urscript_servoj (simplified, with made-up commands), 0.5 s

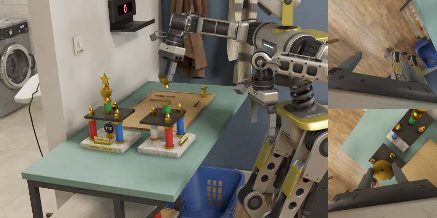R joints 100 35 -83 102 -95 88 53, 489 -98 290, 32 9 -94, 27 -96 0, 52. L joints 121 88 -110 128 97 -98 40, 308 350 229, 0 0 -100, 0 -100 0, 110. Torso joints 414. Base. Camera 937 1616 793, -23 -91 -34, -96 26 -5
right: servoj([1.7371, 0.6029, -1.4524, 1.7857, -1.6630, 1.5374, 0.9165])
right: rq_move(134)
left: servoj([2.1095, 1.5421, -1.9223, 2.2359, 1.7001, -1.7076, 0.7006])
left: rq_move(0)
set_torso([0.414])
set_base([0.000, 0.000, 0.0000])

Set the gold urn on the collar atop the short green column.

right: servoj([1.7075, 0.6098, -1.4683, 1.7947, -1.6931, 1.5107, 0.9189])
right: rq_move(157)
set_base([0.000, 0.000, 0.0001])
